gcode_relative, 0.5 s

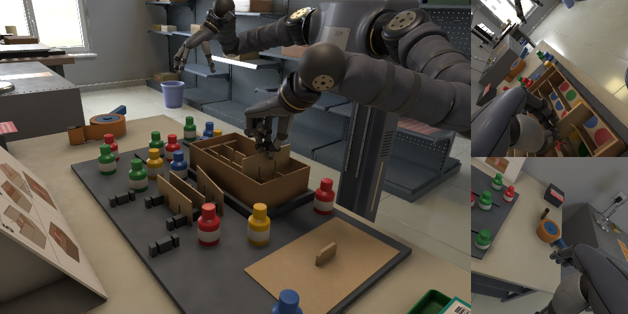R 473 -246 191, 0 0 -100, 100 0 0, 96, tips 15 -12 123, 21 106 124, 4 106 125, -13 107 122, -28 104 102. L 502 308 122, 7 -8 -99, -15 98 -9, 0, tips 16 -37 124, 23 -53 125, 7 -52 126, -10 -41 62, -21 -40 56. Base. Camera 824 847 386, -38 -83 -41, -91 41 3

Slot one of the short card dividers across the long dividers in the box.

T2 G91 G1 X-0.2 Y1.1 Z-15.3
T2 M100 (thumb) 0.3 -13.6 -5.2
T2 M100 (index) -1.5 6.1 -1.6
T2 M100 (middle) -1.0 6.7 -3.7
T2 M100 (ring) 0.1 -0.8 -2.7
T2 M100 (little) -0.5 -0.5 -1.9
